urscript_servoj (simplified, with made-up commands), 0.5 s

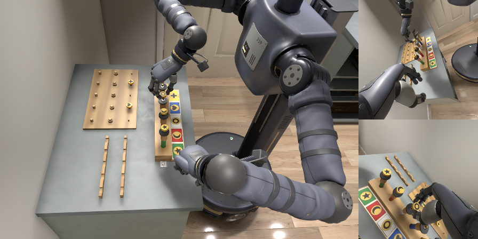R joints 93 16 -91 120 56 -91 92, 435 44 157, 0 -2 -100, 98 21 -1, 17, tips 15 31 124, 24 63 125, 6 63 125, -10 43 56, -22 42 51. L joints 26 71 -1 102 110 -99 -54, 414 390 204, 0 0 -100, -21 98 0, 31, tips 15 -24 124, 24 -70 125, 6 -70 125, -10 -40 66, -21 -39 60. Torso joints 672. Base. Camera 571 695 829, -19 -61 -77, -98 21 8
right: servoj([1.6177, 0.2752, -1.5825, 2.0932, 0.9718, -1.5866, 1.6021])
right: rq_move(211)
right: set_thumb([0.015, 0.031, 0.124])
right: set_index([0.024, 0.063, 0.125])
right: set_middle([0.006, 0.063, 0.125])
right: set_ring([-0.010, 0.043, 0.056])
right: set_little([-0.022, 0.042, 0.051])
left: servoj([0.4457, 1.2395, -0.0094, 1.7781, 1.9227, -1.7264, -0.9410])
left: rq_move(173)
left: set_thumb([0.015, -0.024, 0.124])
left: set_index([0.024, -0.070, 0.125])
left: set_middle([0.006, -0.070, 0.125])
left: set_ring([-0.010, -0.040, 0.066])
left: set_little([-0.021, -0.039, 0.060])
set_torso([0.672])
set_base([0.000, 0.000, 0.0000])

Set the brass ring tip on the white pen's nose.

right: servoj([1.6055, 0.2748, -1.5942, 2.0938, 0.9551, -1.5818, 1.6075])
right: rq_move(251)
right: set_thumb([0.016, 0.042, 0.121])
right: set_index([0.023, 0.056, 0.123])
right: set_middle([0.006, 0.057, 0.123])
right: set_ring([-0.011, 0.042, 0.056])
left: servoj([0.4487, 1.2381, -0.0122, 1.7761, 1.9217, -1.7272, -0.9415])
left: rq_move(175)
left: set_thumb([0.016, -0.024, 0.124])
left: set_index([0.024, -0.069, 0.125])
left: set_ring([-0.010, -0.040, 0.065])
left: set_little([-0.021, -0.039, 0.059])
set_base([0.000, 0.000, 0.0001])
